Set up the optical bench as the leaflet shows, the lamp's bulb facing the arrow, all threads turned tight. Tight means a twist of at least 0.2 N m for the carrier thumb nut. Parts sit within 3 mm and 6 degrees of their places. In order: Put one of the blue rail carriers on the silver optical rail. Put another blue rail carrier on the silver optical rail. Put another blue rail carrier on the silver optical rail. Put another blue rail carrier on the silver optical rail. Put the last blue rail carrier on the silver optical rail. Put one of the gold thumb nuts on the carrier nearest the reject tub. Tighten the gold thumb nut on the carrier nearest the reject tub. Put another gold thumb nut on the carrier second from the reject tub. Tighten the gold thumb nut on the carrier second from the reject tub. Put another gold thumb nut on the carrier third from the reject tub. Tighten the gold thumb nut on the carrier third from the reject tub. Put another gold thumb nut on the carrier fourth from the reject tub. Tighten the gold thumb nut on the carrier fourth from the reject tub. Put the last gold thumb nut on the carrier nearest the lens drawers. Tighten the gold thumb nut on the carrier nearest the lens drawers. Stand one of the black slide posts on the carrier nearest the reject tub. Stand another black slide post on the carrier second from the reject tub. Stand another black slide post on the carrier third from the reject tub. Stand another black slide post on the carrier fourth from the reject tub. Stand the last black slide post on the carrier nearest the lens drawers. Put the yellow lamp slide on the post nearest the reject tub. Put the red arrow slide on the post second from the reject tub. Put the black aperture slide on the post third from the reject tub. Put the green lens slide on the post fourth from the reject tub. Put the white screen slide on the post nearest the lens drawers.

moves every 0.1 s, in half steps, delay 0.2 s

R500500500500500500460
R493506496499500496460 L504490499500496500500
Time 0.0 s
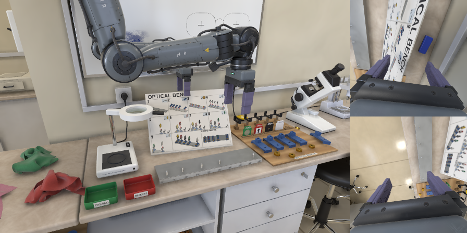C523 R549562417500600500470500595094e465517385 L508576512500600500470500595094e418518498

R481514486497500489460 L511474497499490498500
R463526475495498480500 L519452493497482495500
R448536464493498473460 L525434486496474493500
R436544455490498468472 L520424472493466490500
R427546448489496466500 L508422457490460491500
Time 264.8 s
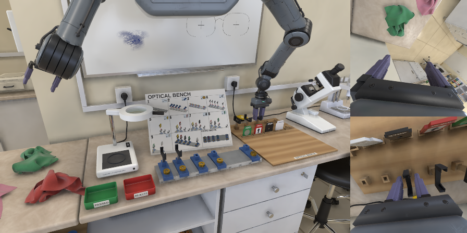C523 R621627540500600500405500470032e627505487 L351554471444582492435450443094e422515395

hold
hold
R498500499
hold
hold
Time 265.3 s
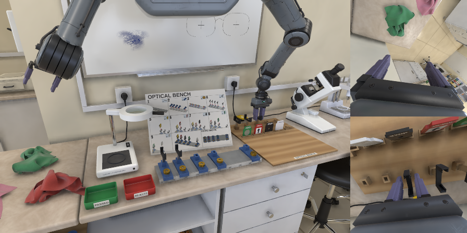C523 R621627540500600500405500470021e627505487 L351554471444582492435450443094e422515395

hold
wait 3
R500478500
R499456498e531466492
R491446481
R476444458
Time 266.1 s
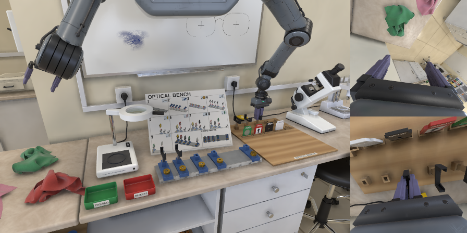C523 R621624540501600500405501470011e630501486 L351554471444582492435450443094e422515395

R460444428
R447448408
R438466395
R430486393
R419498398
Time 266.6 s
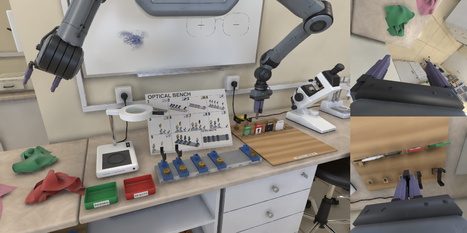C523 R611609523501600500405501470011e642487476 L351554471444582492435450443094e422516395

R410500406
R402500412
R399500415
R398500419
R398500421
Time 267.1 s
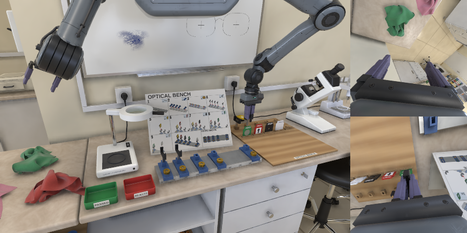C523 R586608496500600500405500470011e640492468 L351554471444582492435450443094e422515395

R398502419499502502500
R399500417e464550467
R399500417502500501500e459550476
R398500421e451556490
R398504419500500500500e441562510
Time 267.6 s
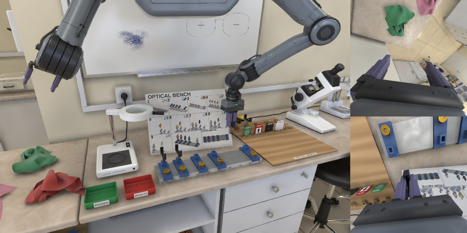C523 R557608474500600500404500471011e630506459 L351554471444582492435450443094e422515395

R398508419e425568529
R401514422e412570533
R407518426e406564525
R428516440
R451512459
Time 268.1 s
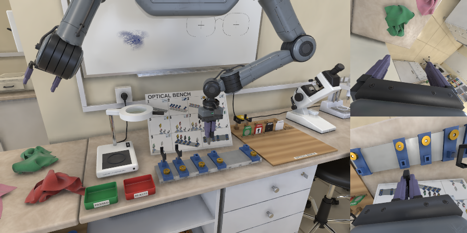C523 R529611453500600500404500471011e609524466 L351554471444582492435450443094e422515394

R477508479
hold
R500500500
hold
hold
